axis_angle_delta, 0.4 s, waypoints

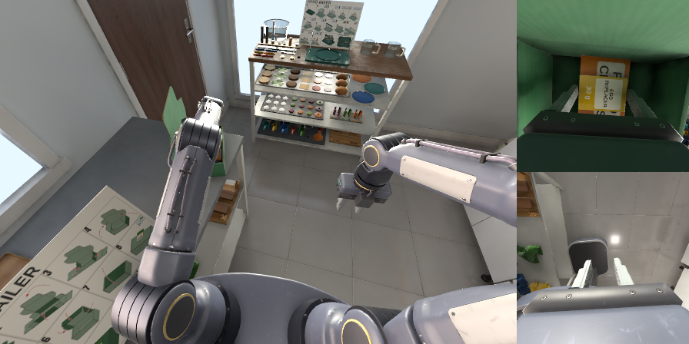R 365 -201 182, 0 0 -100, -1 -100 0, 40. L 646 334 43, -8 30 -95, 96 27 0, 91. Base. Head 8 52. Camera 48 10 705, 61 9 -79, 14 -99 0

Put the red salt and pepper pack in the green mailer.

right position: 0.0 0.0 0.0
left position: 0.0 0.1 0.9; rotation: 0.30 -0.95 -0.08 0.1; gripper: 9.8
base: 0.0 0.0 0.0
head: -0.1 -0.1
